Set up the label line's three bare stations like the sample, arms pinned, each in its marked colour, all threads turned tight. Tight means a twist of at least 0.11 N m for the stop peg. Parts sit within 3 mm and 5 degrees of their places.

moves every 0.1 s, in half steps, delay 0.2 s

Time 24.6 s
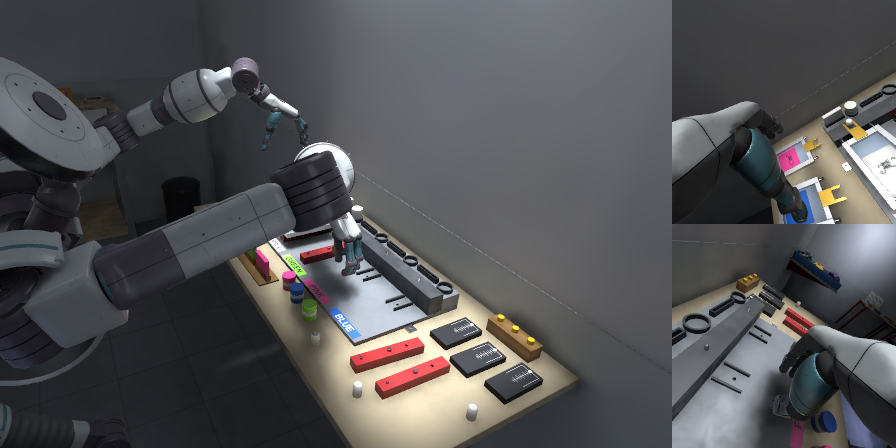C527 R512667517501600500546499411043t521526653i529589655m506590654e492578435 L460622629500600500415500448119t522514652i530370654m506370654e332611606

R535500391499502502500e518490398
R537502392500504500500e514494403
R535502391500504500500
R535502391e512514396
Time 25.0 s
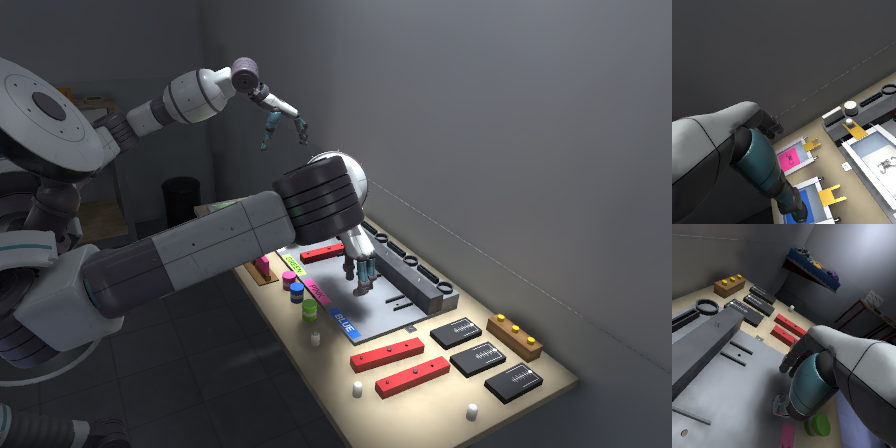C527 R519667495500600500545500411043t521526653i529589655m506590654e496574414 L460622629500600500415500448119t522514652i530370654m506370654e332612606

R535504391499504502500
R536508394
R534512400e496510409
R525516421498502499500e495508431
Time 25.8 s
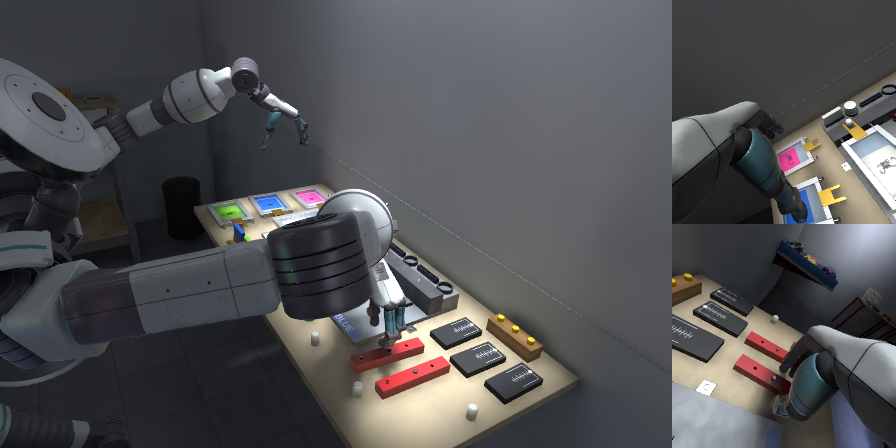C527 R531670457500600501542501409043t521526653i529589655m506590654e498578377 L460622628500600500415500448119t522514652i530370654m506370654e332612606

hold
hold
R506510492
R514520485
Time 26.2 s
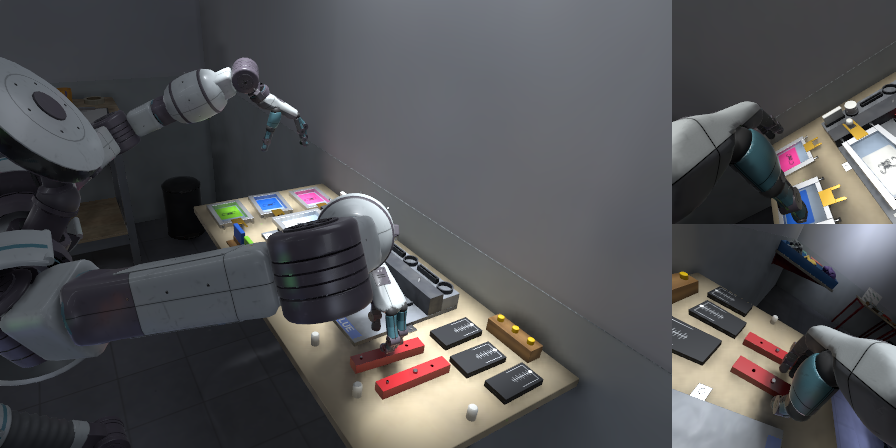C527 R532671455500600500542500409043t521526653i529589655m506590654e498578376 L460622629500600500415500448119t522514652i530370654m506370654e332612606

R514528485500502503500
R512528491
R505528496500500500500
R501528498
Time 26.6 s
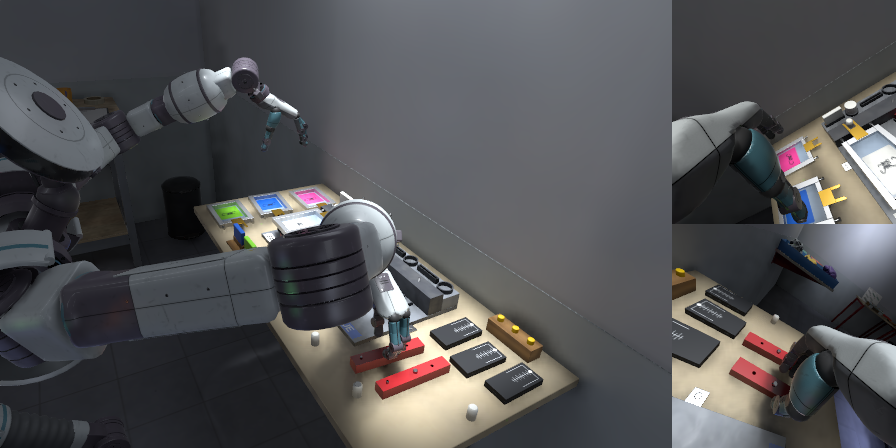C527 R533675453500600500541500409043t521526653i529589655m506590654e498580375 L460622629500600500415500448119t522514652i530370654m506370654e332612606

R497526500
R500522500e502504507
R500514500
hold
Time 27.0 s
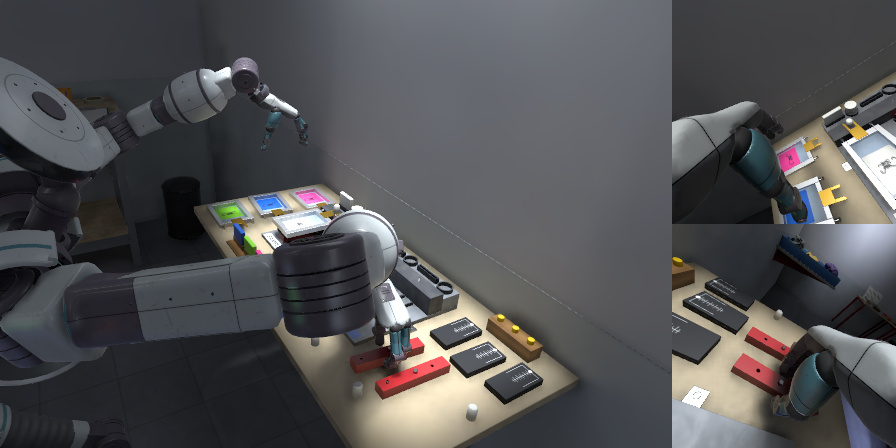C527 R534680452499600500541500409043t521526653i529589655m506590654e499583376 L460622629500600500415500448119t522514652i530370654m506370654e332611606

hold
R500500500
hold
Rt500504500i500496500m500497500
Rt500505500i500494500m500495500
Rt500505500i500494500m500495500
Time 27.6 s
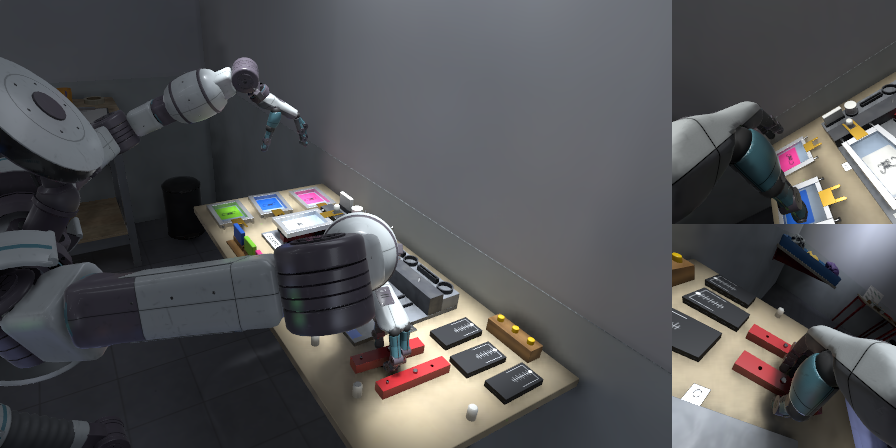C527 R534682452500600500541500409043t521526653i529589655m506590654e499583376 L460622629500600500415500448119t522514652i530370654m506370654e332612606

Rt500504500i500494500m500495500
Rt500504500i500494500m500495500
Rt500504500i500494500m500495500
Rt500504500i500499499m500495500
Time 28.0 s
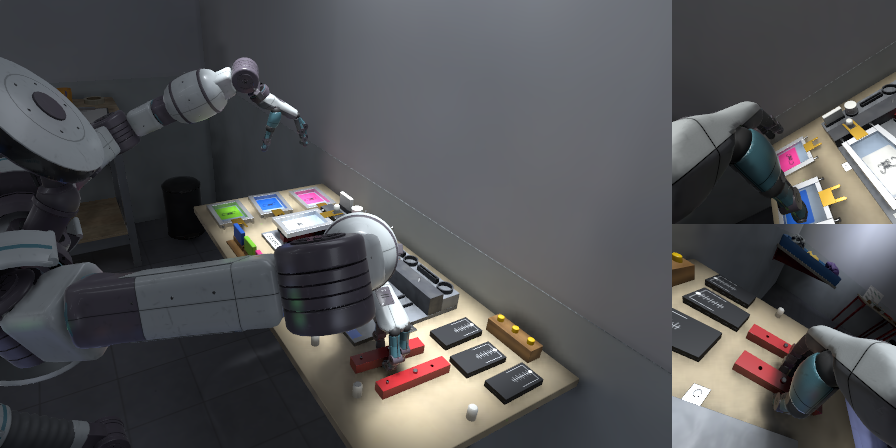C527 R534682452500600500541500409033t522531653i529583655m506585654e499583376 L460622629500600500415500448119t522514652i530370654m506370654e332612606

Rt500501500i500497499m500499500
Rt501511497i500490497m500497498
Rt502522493i500483495m500493497
Rt503530490i500479493m500491496
hold
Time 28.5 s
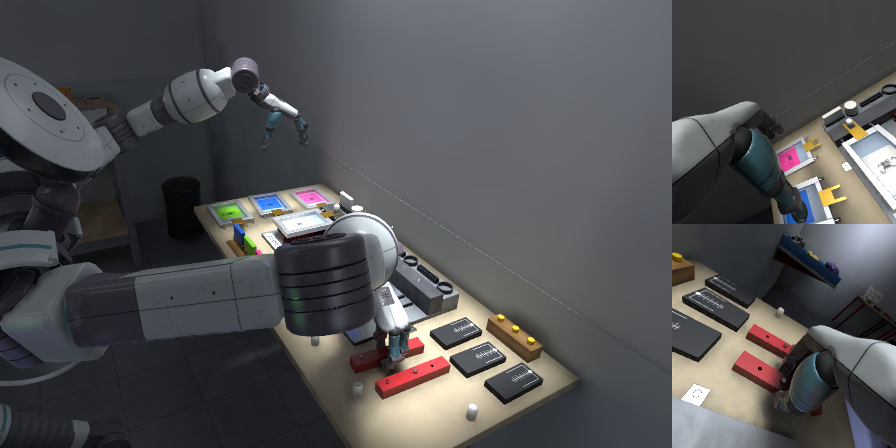C527 R534682452500600500541500409025t522534653i530579655m506580654e499583376 L460622629500600500415500448119t522514652i530370654m506370654e332612606

R499490502i499479493m501491497
R498470506
R494454528500498500500t503529490
R484448561e498472546
R474454591500496500500e500474576
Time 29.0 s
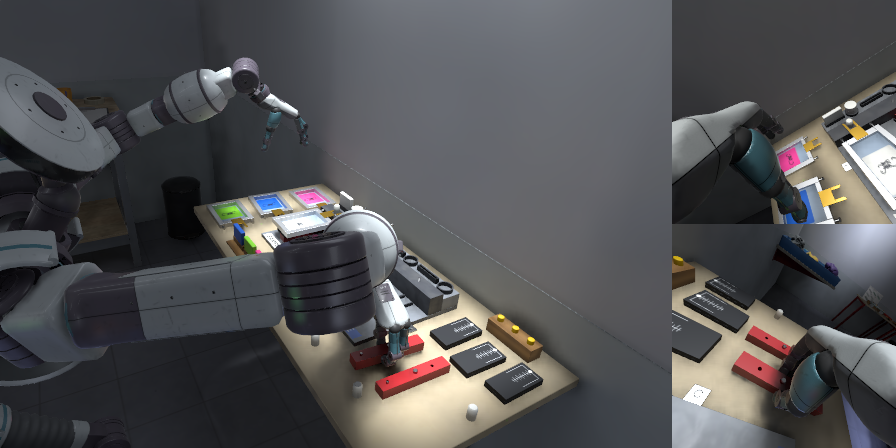C527 R534680453500600500541500409024t522535653i529579655m506580654e499583376 L460622629500600500415500448119t522514652i530370654m506370654e332612606

R470466608500496500500e501480594
R468478614500494500500e501490601
R470484615e497492606
R468488614500496500500e494498604
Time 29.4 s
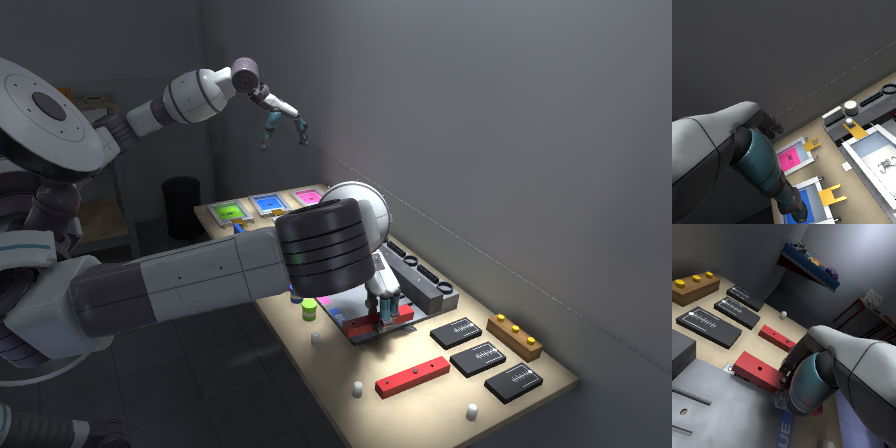C527 R529671472500600500543500410024t522535653i529579655m506580654e499578389 L460622629500600500415500448119t522514652i530370654m506370654e332612606

R468490614500496500500e490502606
R466494615502494501500e487506603
R467496616e482508602
R468500614501496498500e478512604
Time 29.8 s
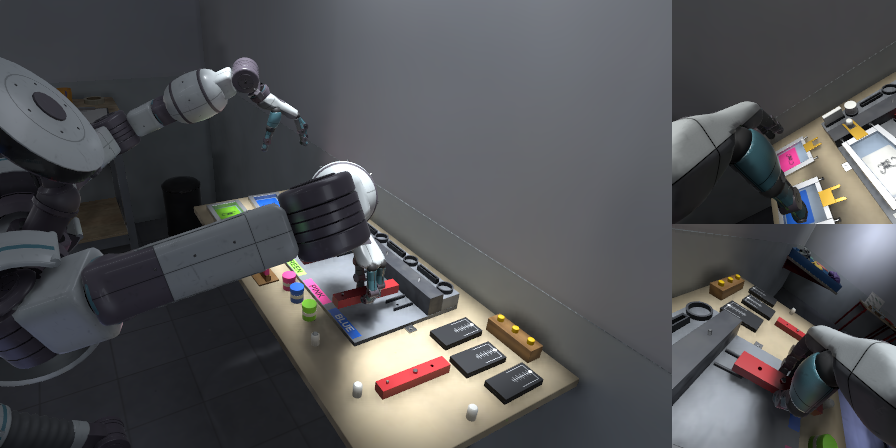C527 R523669495499600499546500411024t522535653i529579655m506580654e498577411 L460622629500600500415500448119t522514652i530370654m506370654e333612606

R469508610501496498500e476518605
R474516591501496498500e479522584
R482526559e486522555
R494524528
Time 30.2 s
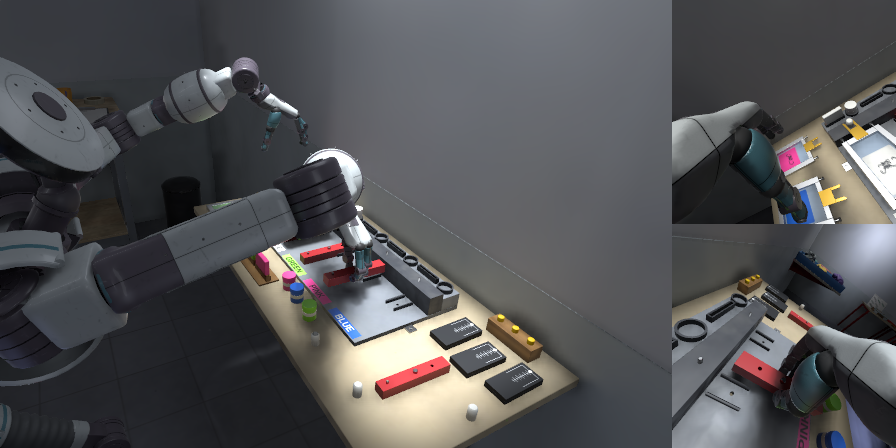C527 R516670518499600499549500413024t522535653i529579655m506580654e494580433 L460622629500600500415500448119t522514652i530370654m506370654e332612606

R500512507503498500500
hold
hold
hold
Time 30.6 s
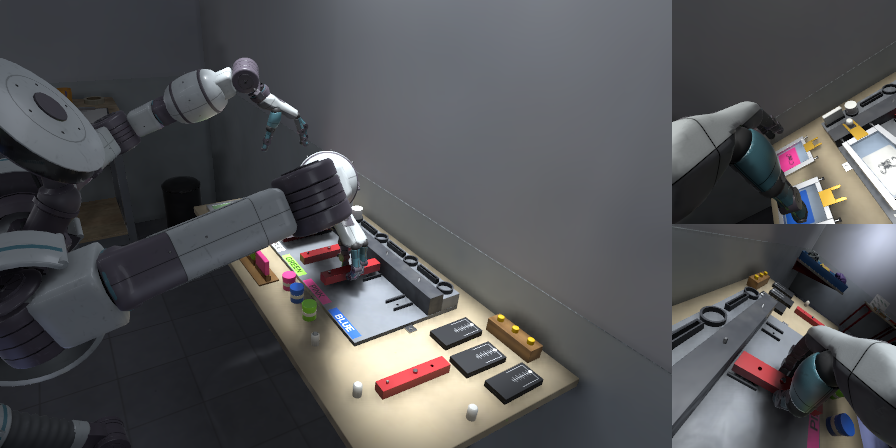C527 R515674523500600500550500413024t522535653i529579655m506580654e492584441 L460622629500600500415500448119t522514652i530370654m506370654e333612606

hold
hold
R500498500
hold
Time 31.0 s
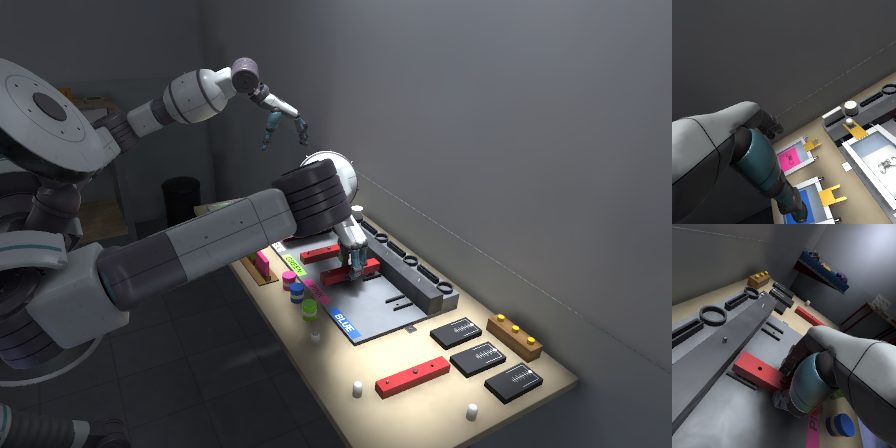C527 R515674523500600500550500413024t522535653i529579655m506580654e492584440 L460622629500600500415500448119t522514652i530370654m506370654e332612606

R500498500
R502502501498500499500
R505506504
R506508505497502498500
R506508502
R503508502
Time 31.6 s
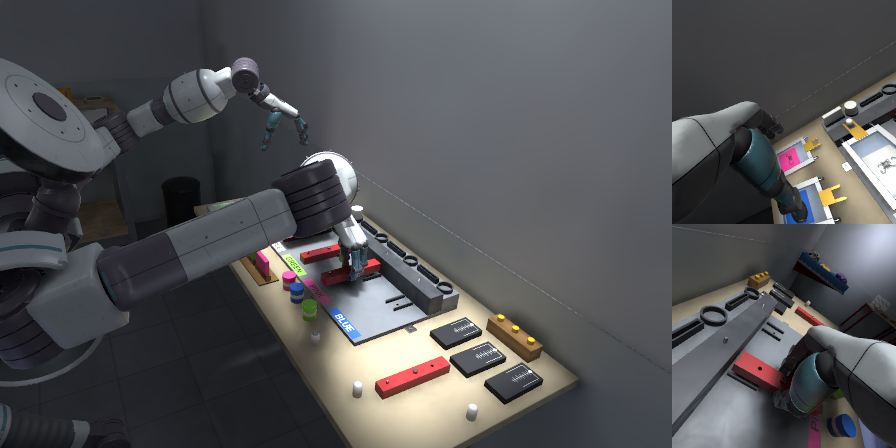C527 R515675523500600500550500413024t522535653i529579655m506580654e492584441 L460622629500600500415500448119t522514652i530370654m506370654e332612606

R503508500
R500510500
R500510500
R502508501
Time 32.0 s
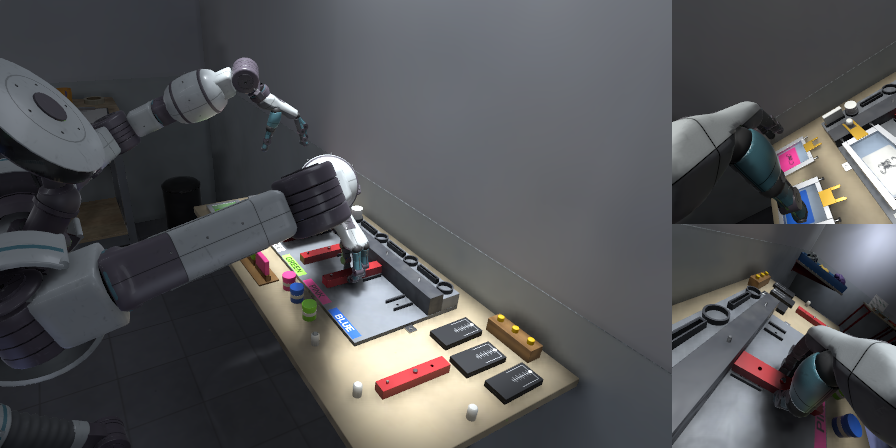C527 R516677524501600499549498413024t522535653i529579655m506580654e492586443 L460622629500600500415500448119t522514652i530370654m506370654e333612606

R505504504
R503502502
R502500501
hold
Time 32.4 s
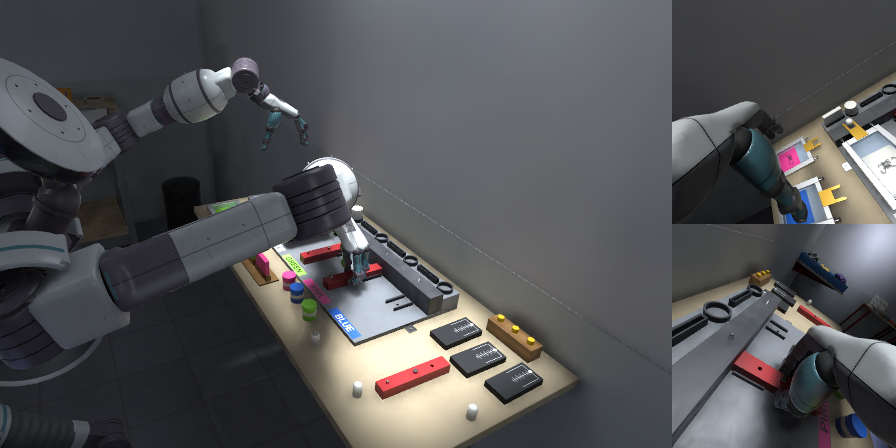C527 R517679524501600499549498413024t522535653i529579655m506580654e492587443 L460622629500600500415500448119t522514652i530370654m506370654e333612606

hold
Rt502516496i500488497m500494498
Rt500502500i500499500m500499500
Rt500499500i500501500m500501500
R502498501
Rt500500499i500500499m500501499
R500494500i500501500m500501500
R500484500t501496500i500504500m500505500
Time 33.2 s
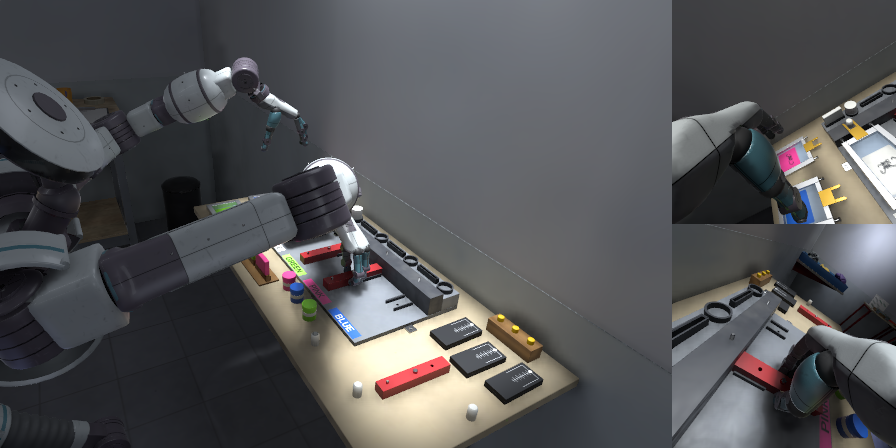C527 R517679524501600499549498413028t521532653i529581655m506581655e492587443 L460622629500600500415500448119t522514652i530370654m506370654e333612606

R500472500t501492500i500510499m500508500
R500464497i500508500e495476496
R502462491t500497500
R510464467
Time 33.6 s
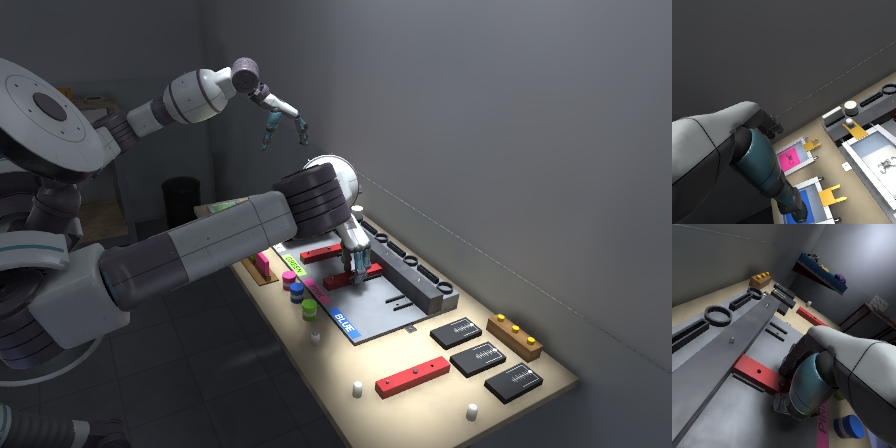C527 R517676524501600499549498413037t522529653i529586655m506586654e492586443 L460622629500600500415500448119t522514652i530370654m506370654e333612606

R519474439i500499500
R530480415e521474420
R532486401e520474407
R533492394e521482400
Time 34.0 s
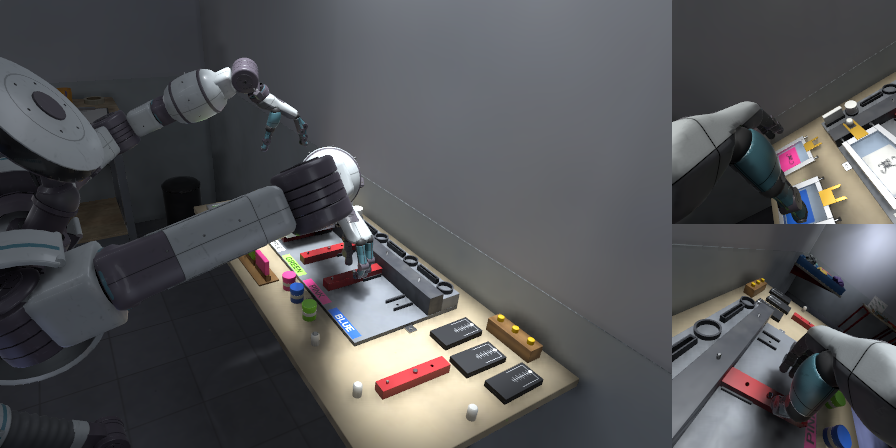C527 R519669518501600499549498413044t522526653i529590655m506590654e493581436 L460622629500600500415500448119t522514652i530370654m506370654e332612606

R533494394e518486398
R534496395500502500500e515492398
R534496395e511494400
R534500393499502502500e505492401
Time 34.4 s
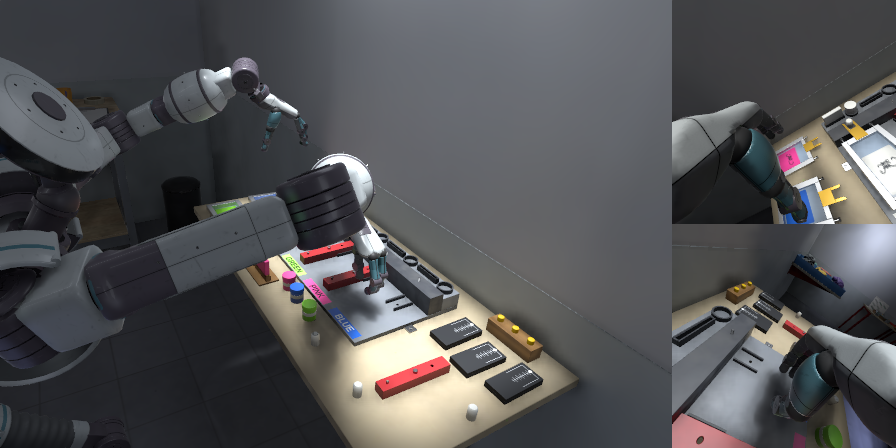C527 R525667498501600499549499413044t522526653i529590655m506590654e497577416 L460622629500600500415500448119t522514652i530370654m506370654e332612606

R533500394
R534498395
R534500395e497504402
R534502395e491502403
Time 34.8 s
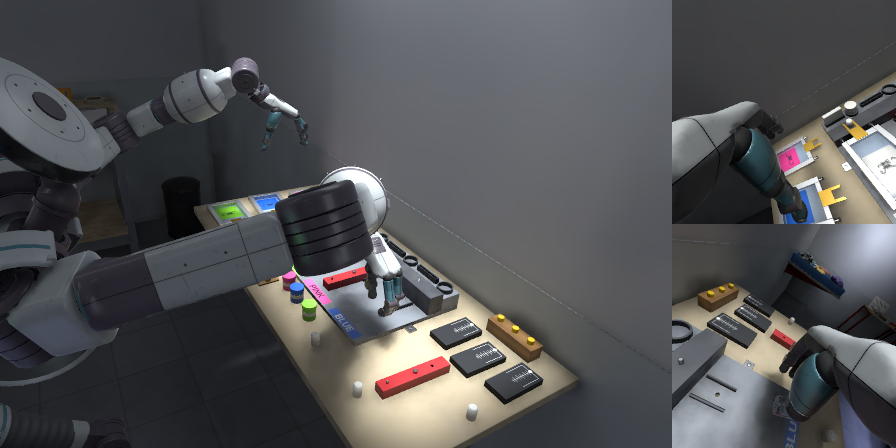C527 R532667476501600500548499412044t522526653i529590655m506590654e498575396 L460622629500600500415500448119t522514652i530370654m506370654e332612606

R533504394500502500500e489506406
R532510399e492532401
R530512405e493542407
R524520425e493536430
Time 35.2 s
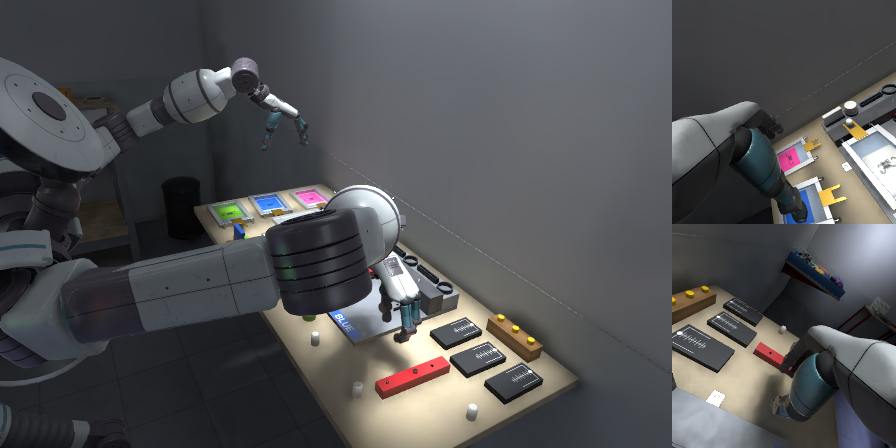C527 R539667455500600500548499412044t522526653i529590655m506590654e497577376 L460622629500600500415500448119t522514652i530370654m506370654e332612606

R516518452e494520458
R507514478
hold
R500502500500500500500
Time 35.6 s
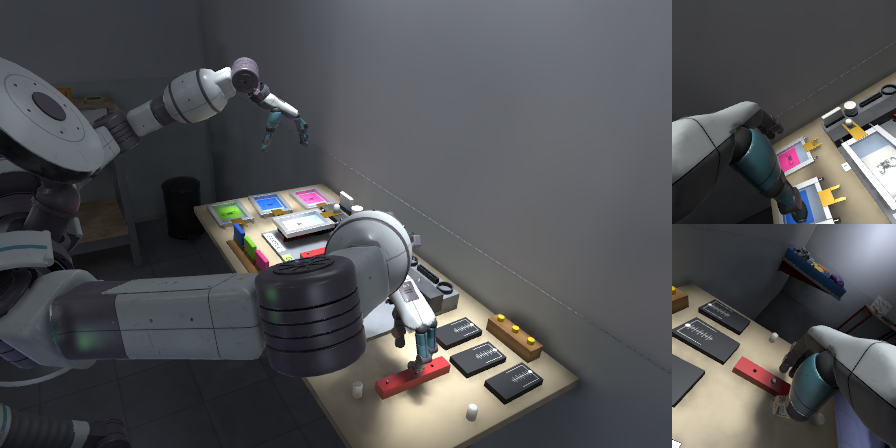C527 R544670440500600500548500412043t522526653i529590655m506590654e496583361 L460622628500600500415500448119t522514652i530370654m506370654e332612606

hold
R500500500
hold
hold
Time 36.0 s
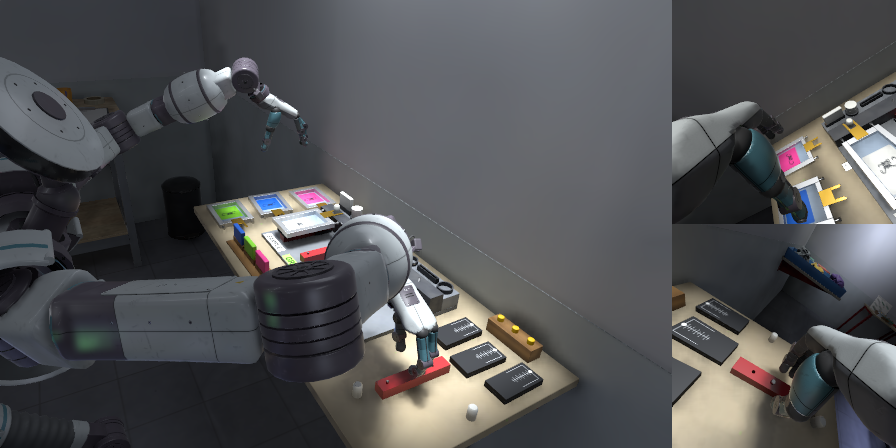C527 R544671439500600500548500412043t522526653i529590655m506590654e495584360 L460622629500600500415500448119t522514652i530370654m506370654e332611606

hold
R506510495
R511522488
R513530487
R509530492
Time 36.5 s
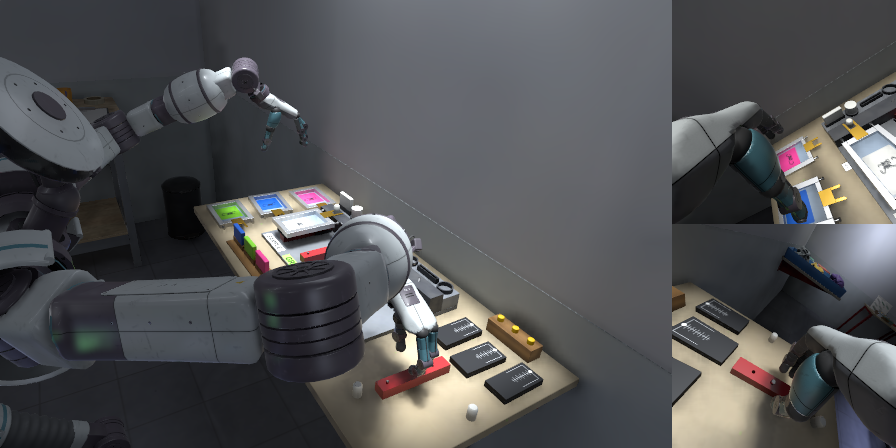C527 R544671439500600500548500412043t522526653i529590655m506590654e496584360 L460622629500600500415500448119t522514652i530370654m506370654e332611606

R504530495
R501528498
R500526500
R500524500e504506508
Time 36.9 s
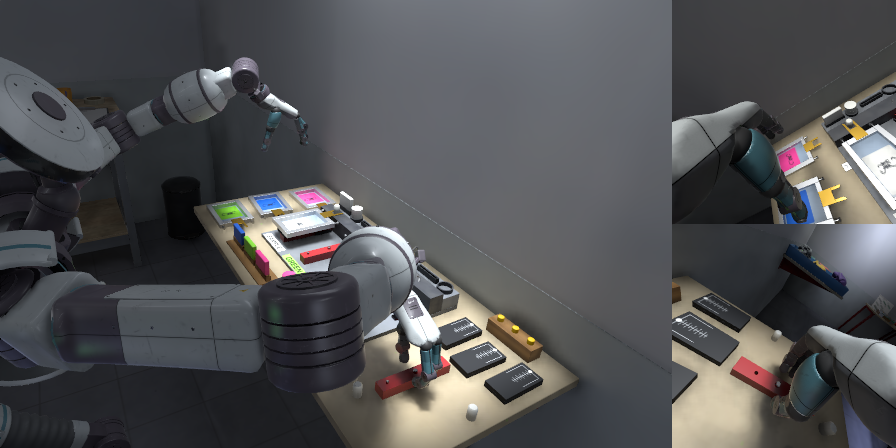C527 R546677437500600500548500412043t522526653i529590655m506590654e496587359 L460622629500600500415500448119t522514652i530370654m506370654e332611606

R500516500e502502507
Re500498503
hold
hold
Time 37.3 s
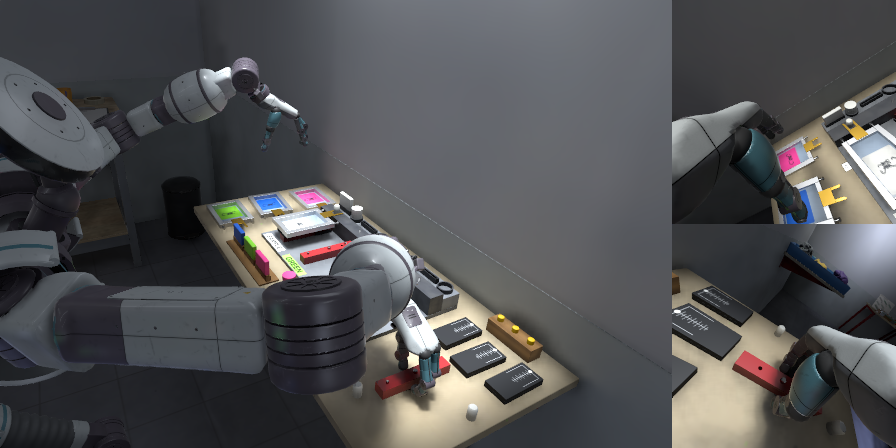C527 R546682437500600500548500412043t522526653i529590655m506590654e497589360 L460622629500600500415500448119t522514652i530370654m506370654e332612606

hold
Rt500502501i501495500m500497500
Rt500504501i501494500m500495500
Rt500504500i500494500
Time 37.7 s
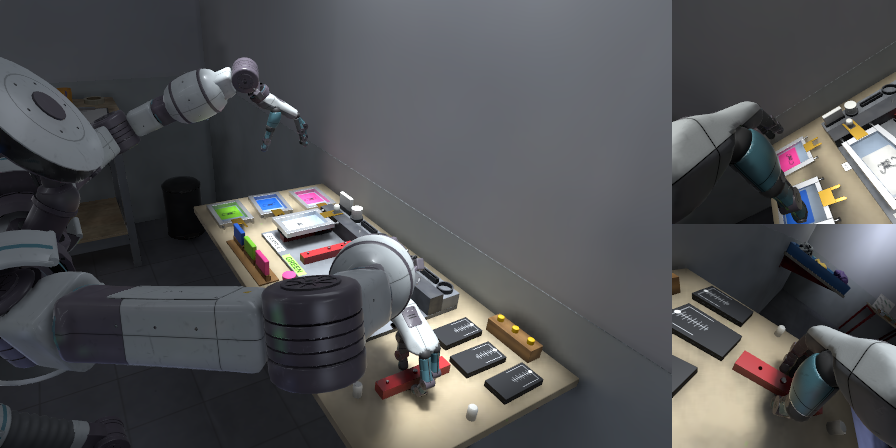C527 R546682437500600500548500412043t522526653i529590655m506590654e497589360 L460622629500600500415500448119t522514652i530370654m506370654e332611606

Rt500506500i500494500m500495500
Rt500505500i500494500m500495500
Rt500505500i500497500m500495500
Rt499505500i500499499m500495500
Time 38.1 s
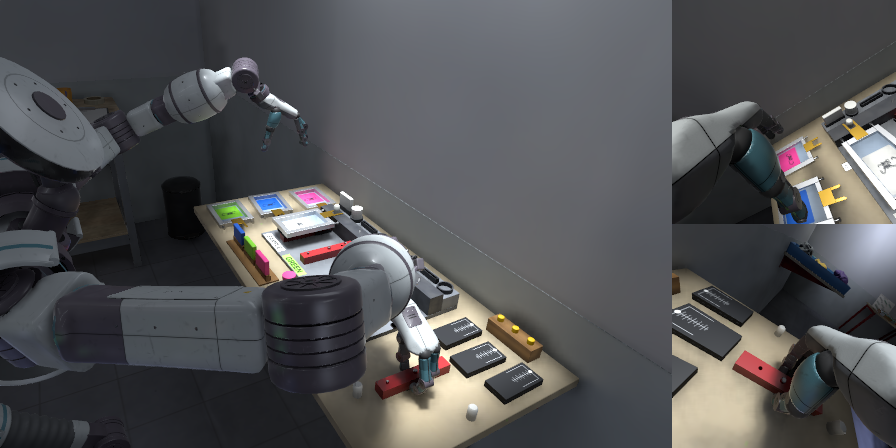C527 R546682437500600500548500412031t522531653i530582655m506583654e497589360 L460622629500600500415500448119t522514652i530370654m506370654e332611606

Rt500501499i500497499m499500500
Rt501512497i500489497m500497498
Rt502523493i499482495m500493497
Rt503531490i499478493m501490496
Ri499479493
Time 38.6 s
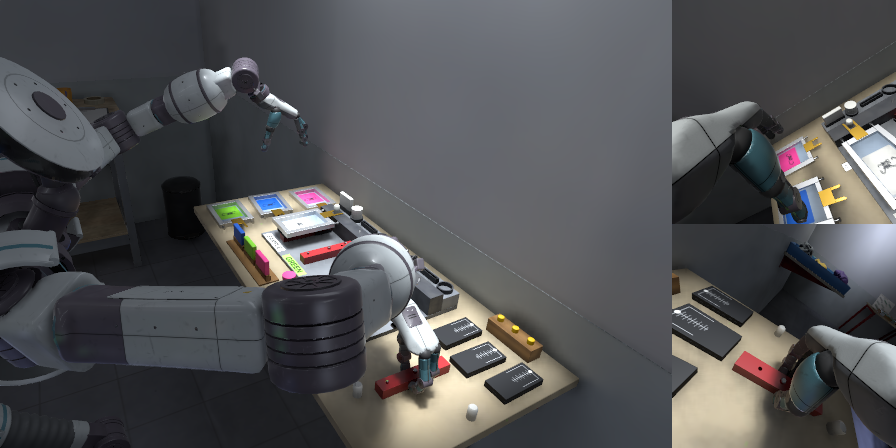C527 R546682437500600500548500412027t522533653i530580655m506581655e497589360 L460622629500600500415500448119t522514652i530370654m506370654e332611606

R499492504
R497476510
R493464530
R485462559e508480546
R479466587e513478573
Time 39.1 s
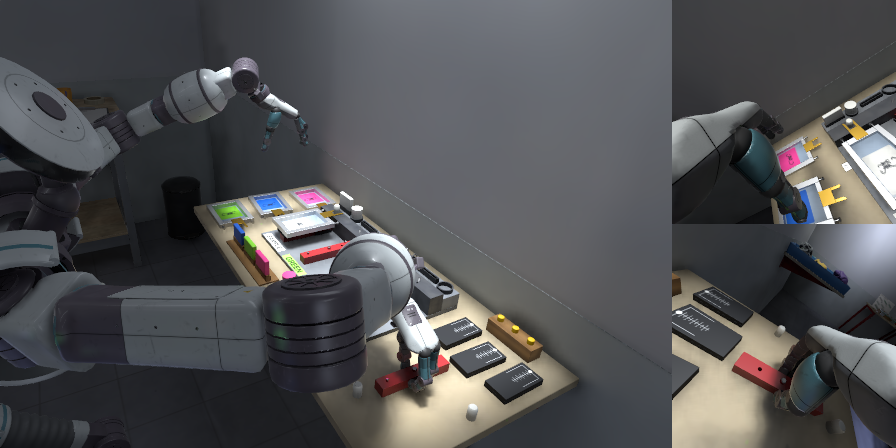C527 R546681437500600500548500412024t521535653i530579655m506579654e497588361 L460622629500600500415500448119t522514652i530370654m506370654e332611606

R474470603500498500500e513476588
R473476608e512482593
R473478608500498500500e510486596
R474482606e506488595
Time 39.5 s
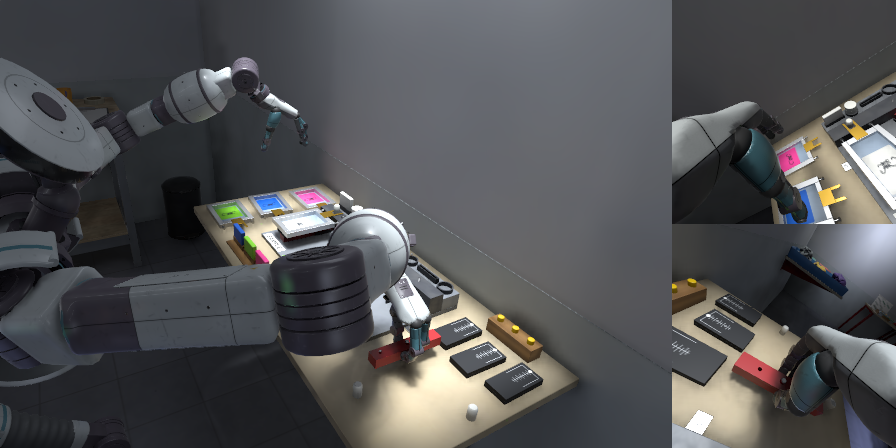C527 R542674453500600500548500412024t521535653i530579655m506579654e499584373 L460622629500600500415500448119t522514652i530370654m506370654e332612606

R474482606500498500500e503492595
R474490606e500498598
R474498603502498501500e497500596
R479510584e497508576
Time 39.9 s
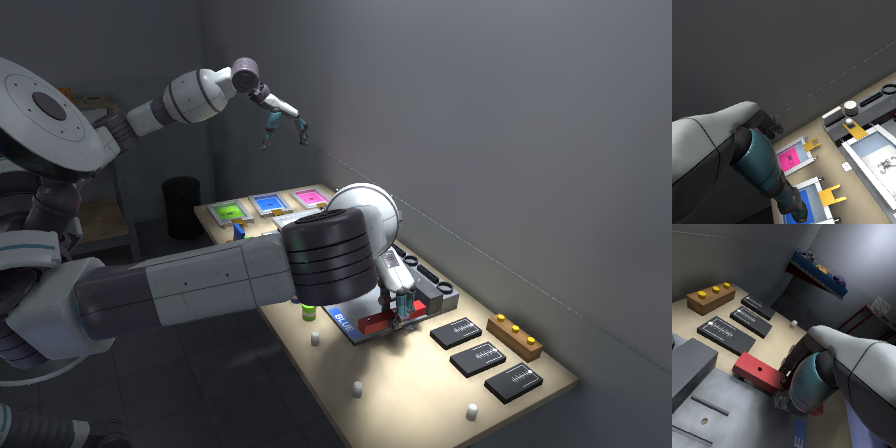C527 R537670474500600499549499413024t521535653i530579655m506579654e500582393 L460622629500600500415500448119t522514652i530370654m506370654e333612606

R486520552
R494524521
R499514504501498498500
hold
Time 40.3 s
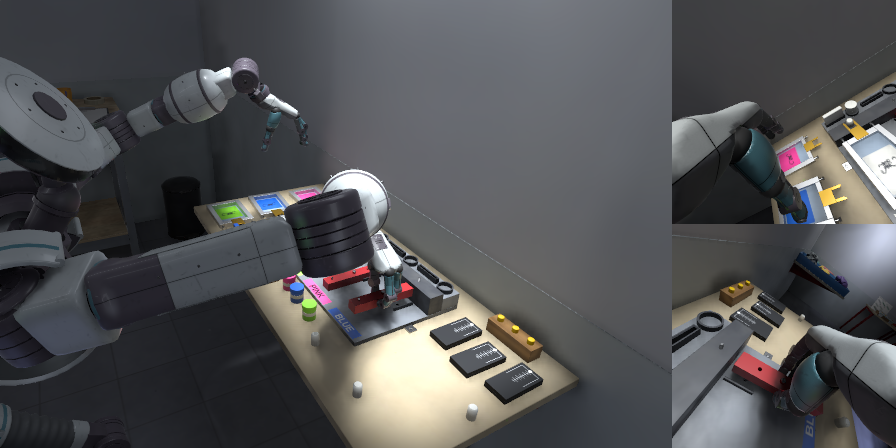C527 R533672491500600500550500413024t521535653i530579655m506579654e500584409 L460622629500600500415500448119t522514652i530370654m506370654e332612606

hold
hold
hold
hold
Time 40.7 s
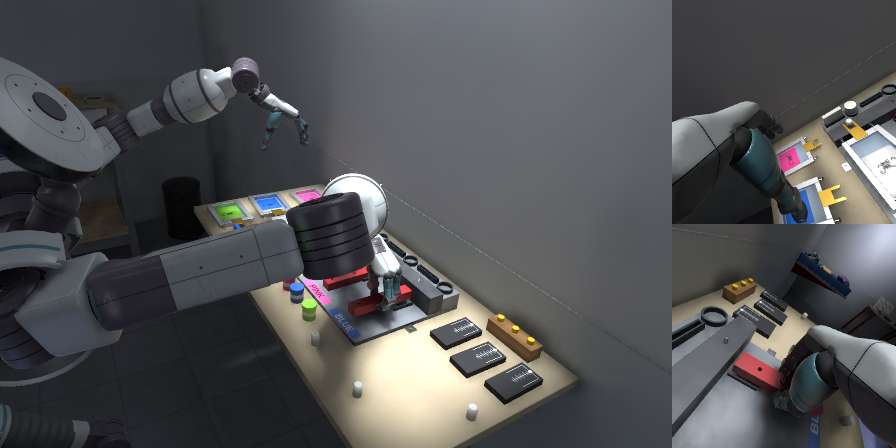C527 R533674492500600500550500414024t521535653i530579655m506579654e500585410 L460622629500600500415500448119t522514652i530370654m506370654e333612606

hold
R502500501
R504504501500502500500
R506508502
R504510501501502498500
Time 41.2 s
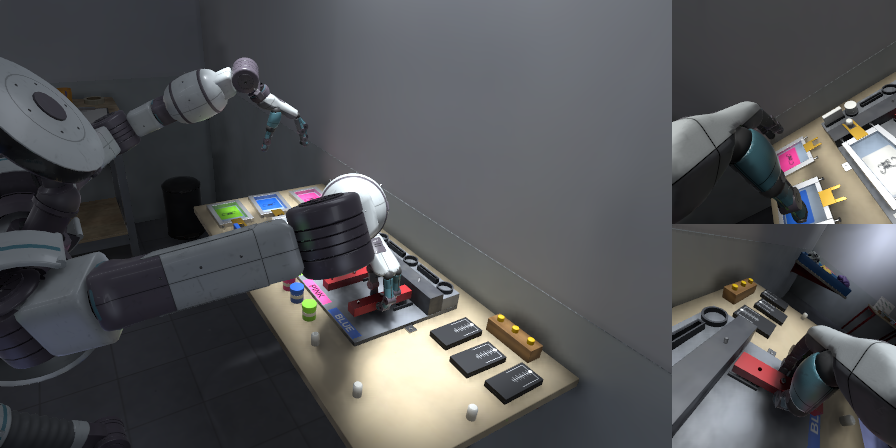C527 R533674492500600500550500414024t521535653i530579655m506579654e500585410 L460622629500600500415500448119t522514652i530370654m506370654e332612606

R503510500
R501510498
R500510500
R502510501
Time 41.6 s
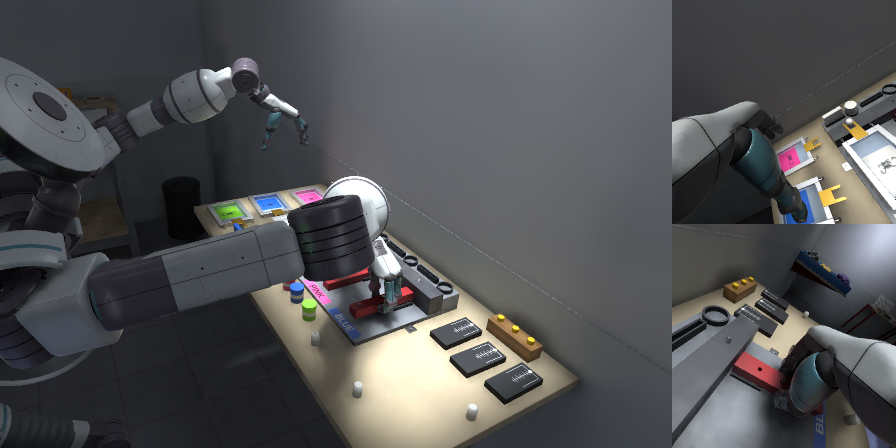C527 R534676493501600500549500413024t521535653i530579655m506579654e501586410 L460622629500600500415500448119t522514652i530370654m506370654e332612606

R503508502
R505504504
R505500504
hold
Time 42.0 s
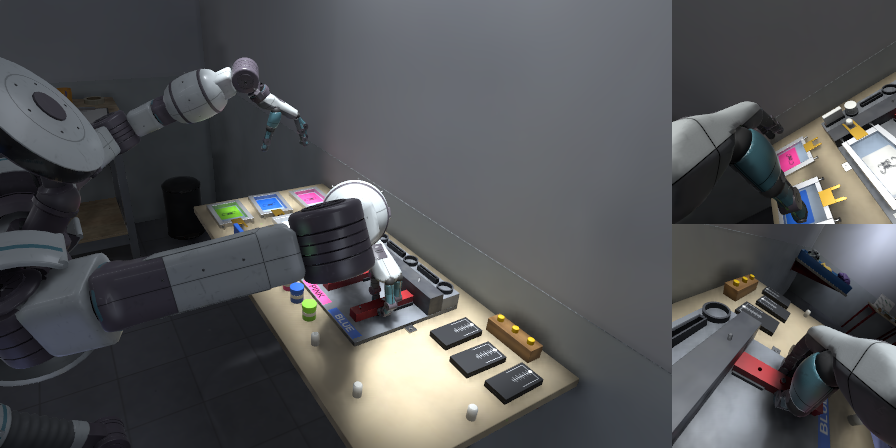C527 R534679492501600500549500413024t521535653i530579655m506579654e501588411 L460622629500600500415500448119t522514652i530370654m506370654e332612606

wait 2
Rt503520494i500486496m500494498
Rt501505499i500497499m500499499
Rt500499500i500501500m500501500
hold
R500496500t500499500
R500494500i500500499m500501500
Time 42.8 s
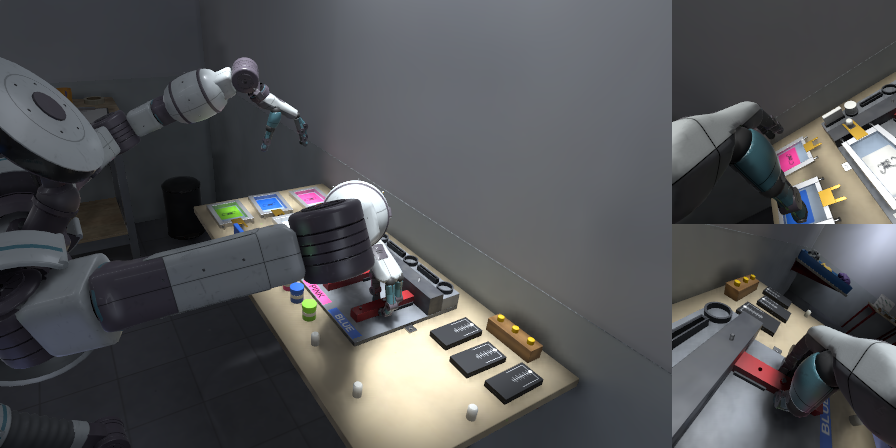C527 R535679493501600500549500413026t521534653i530580655m506581654e501588411 L460622629500600500415500448119t522514652i530370654m506370654e332612606

R500482500t500497500i500503500m500504500
R500472500t501493500i500509500m500508500e496482499
R502462497t501491500i500512500m500510500e494474495
R509460492t500490500i500511500m500511500
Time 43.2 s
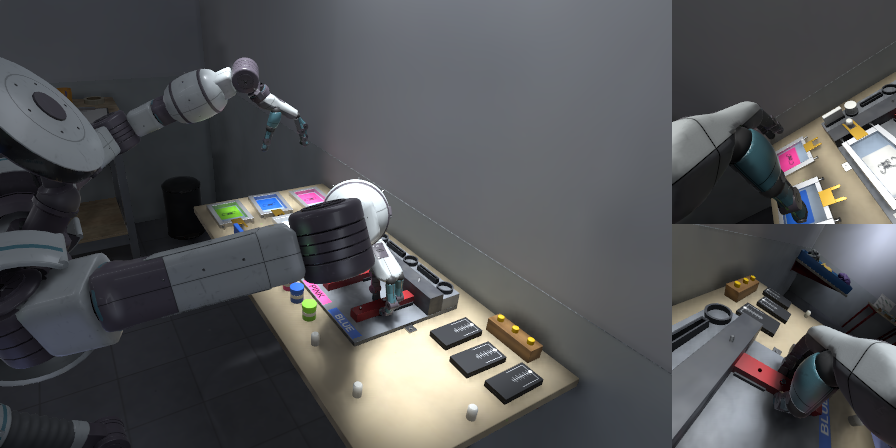C527 R535678493501600501549500413030t521532653i530582655m506583654e501587411 L460622629500600500415500448119t522514652i530370654m506370654e332612606

R531466473t500490500i500510500m500511500
R556476452t500490500i500509500m500510500
R577488435t500494500m500506500e504500448
R586496427e503500447
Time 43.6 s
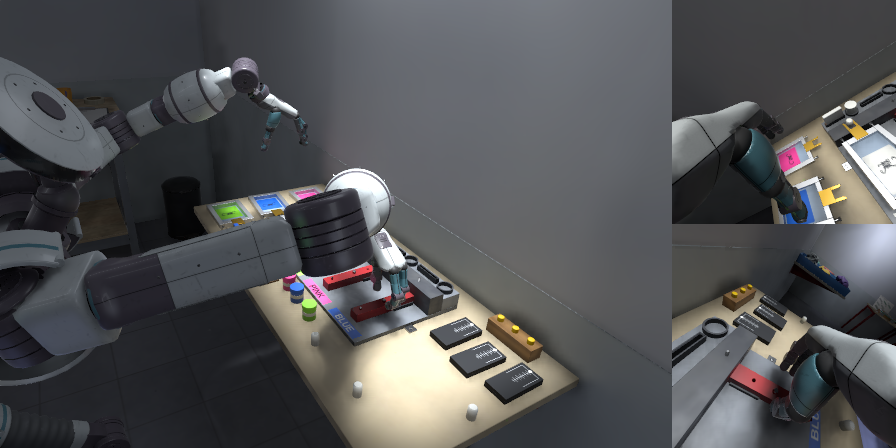C527 R536671492501600501549500413052t521521653i530594655m506594654e500583408 L460622629500600500415500448119t522514652i530370654m506370654e332611606

R588498424e502500448
R587500425500498500500
R588500424
R588506424e503512460
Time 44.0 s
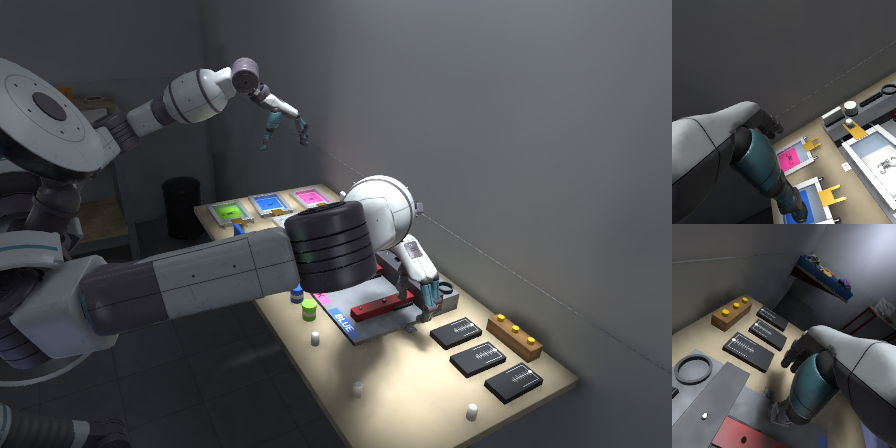C527 R552668479500600501549500413067t521514653i530602655m506602654e501583398 L460622629500600500415500448119t522514652i530370654m506370654e333612606

R588508424498500499500e503514467
R587508425e502514471
R587510425498498499500e502516474
R587510425e503518477
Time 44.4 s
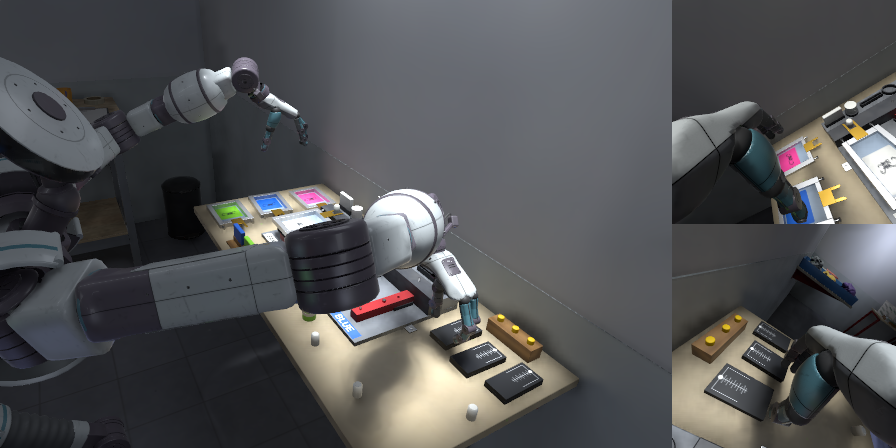C527 R572669462500600500550501413067t521514653i530602655m506602654e501586390 L460622629500600500415500448119t522514652i530370654m506370654e332612606

R586512427e505524484
R582516432e504524488
R563520447
R542524464
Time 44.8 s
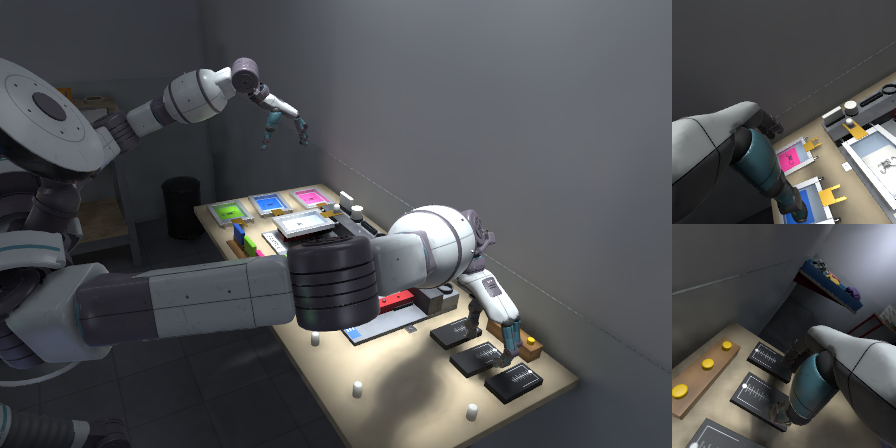C527 R589671446499600500551500414067t521514653i530602655m506602654e502590385 L460622629500600500415500448119t522514652i530370654m506370654e332612606

R521518483
hold
hold
hold
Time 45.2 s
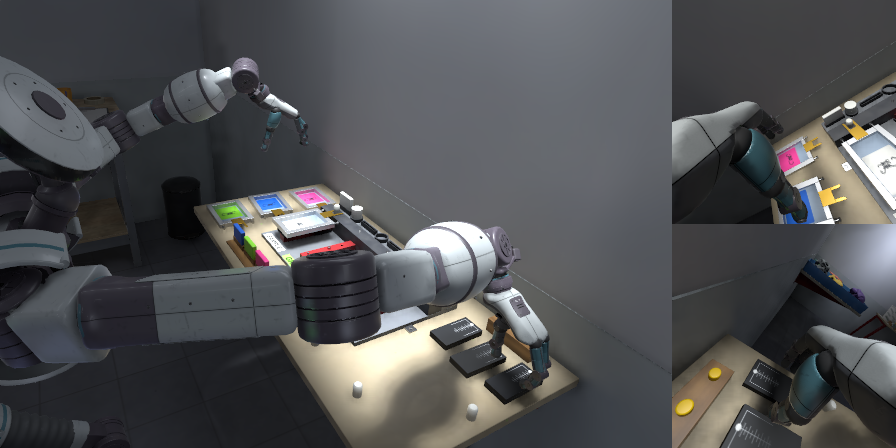C527 R599675438499600500551500414067t521514653i530602655m506602654e503594385 L460622629500600500415500448119t522514652i530370654m506370654e332611606

hold
hold
R506512495500498500500
R513522490
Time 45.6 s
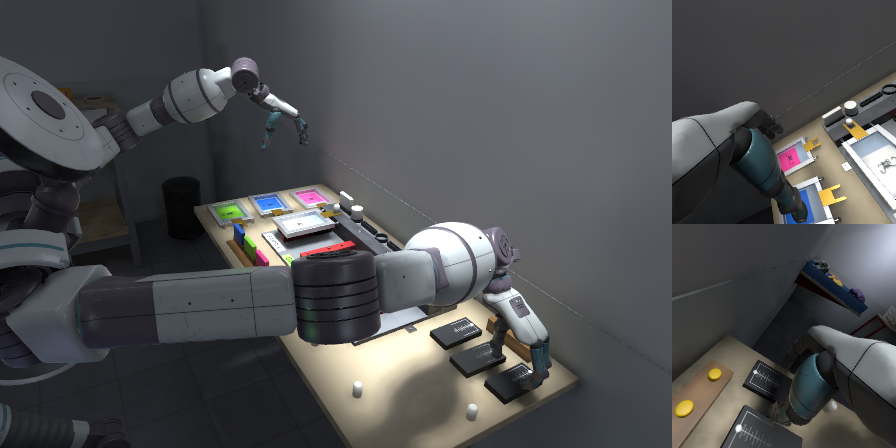C527 R599675438500600500551500414067t521514653i530602655m506602654e503594385 L460622629500600500415500448119t522514652i530370654m506370654e332611606

R514530488
R510528493
R504528498
R501524498
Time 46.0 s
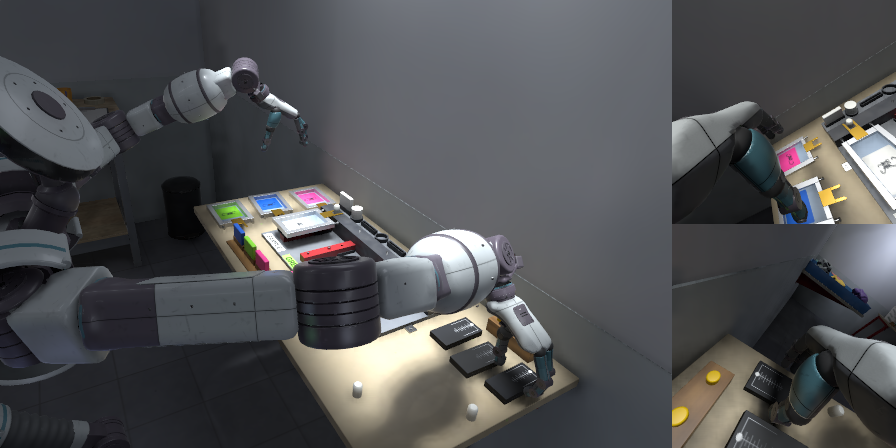C527 R601679436500600500551500414067t521514653i530602655m506602654e504596385 L460622629500600500415500448119t522514652i530370654m506370654e332611606

R500514500
hold
hold
hold
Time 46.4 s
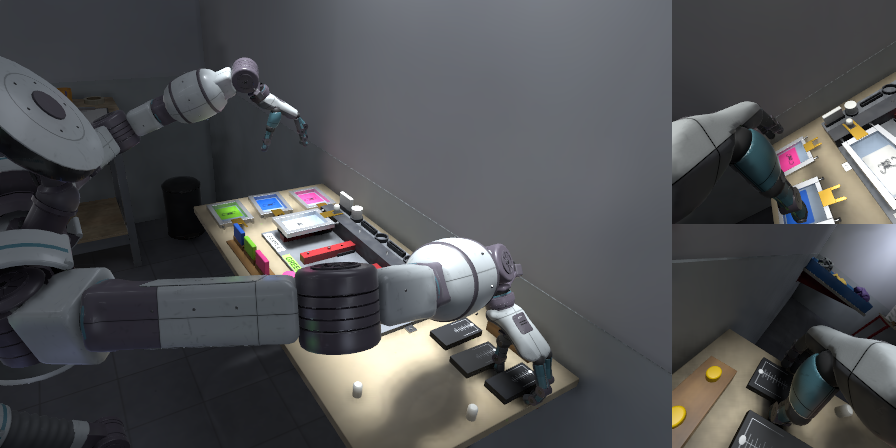C527 R601683436500600500551500414067t521514653i530602655m506602654e504599385 L460622629500600500415500448119t522514652i530370654m506370654e332611606

R500500500502500501500t500506500i500497500m500497500
Rt500507500i500495500m500495500
hold
Rt500504500i500495500m500495500
Rt500504500i500495500m500495500
Rt500499500i500499500m499500500
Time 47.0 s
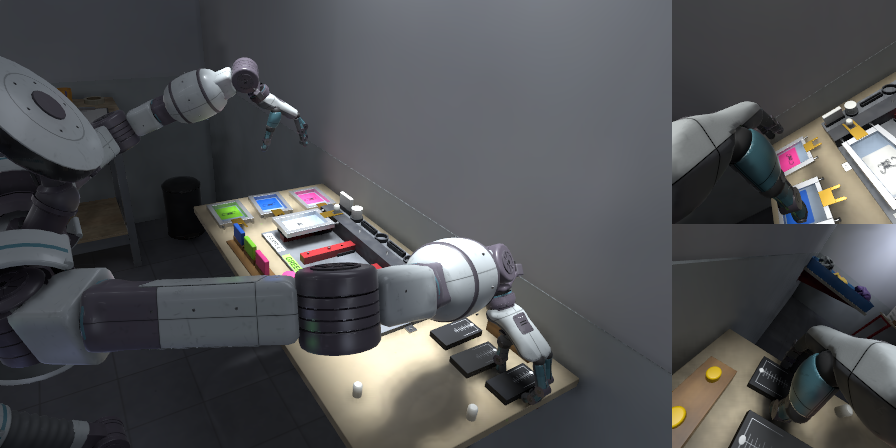C527 R601683436500600500551501414058t521520653i530598655m506598654e504599385 L460622629500600500415500448119t522514652i530370654m506370654e332611606

Rt501508499i500495500m500499500
Rt501517497i500490498m500496499
Rt502524495i500485497m501493498
Rm500492498
R499490502t502523495i500483497m500491498
R498472503
